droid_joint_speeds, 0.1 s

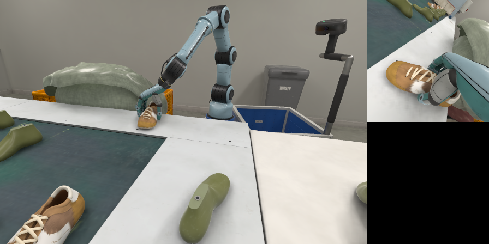R joints -57 1 25 102 -50 45 98, 658 435 26, 0 0 -100, 99 -12 0, 66, tips 18 13 148, 25 98 149, 5 95 149, -15 95 145, -33 95 130. Camera 464 1353 363, 3 -93 -37, -100 -4 2

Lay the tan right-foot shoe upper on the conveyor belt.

[0.00, -0.02, -0.04, -0.01, 0.05, 0.04, -0.07, 0.56, 0.000, 0.000, 0.000, 0.000, -0.018, 0.000, -0.001, -0.017, 0.000, 0.000, 0.000, 0.000, 0.000, 0.000, 0.000]
